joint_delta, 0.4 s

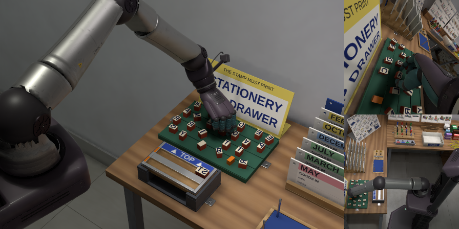R joints -21 77 -16 64 154 -53 -57, 632 8 24, 0 -1 -100, 2 -100 1, 18, tips 15 23 124, 16 70 126, 6 43 74, -10 40 66, -22 39 60. Torso joints 817. Base. Camera -167 -778 1087, 46 59 -67, 77 -63 -3

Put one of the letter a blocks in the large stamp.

R511496519503479500511491t500506500i500492500m500500500r500500500l501500499 T499 B500500500
